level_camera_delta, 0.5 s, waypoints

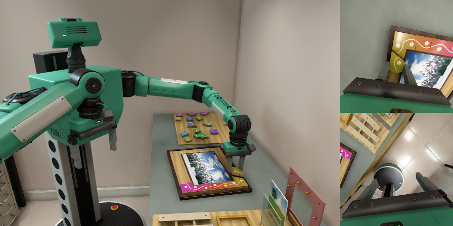R -214 346 604, -1 100 -1, -60 -1 -80, 110. L 273 588 893, 0 100 0, -99 0 -14, 38. Base. Camera 638, -1 35 94, 100 1 0

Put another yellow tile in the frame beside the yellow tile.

R500500500 L501519499500500500490 B500500500
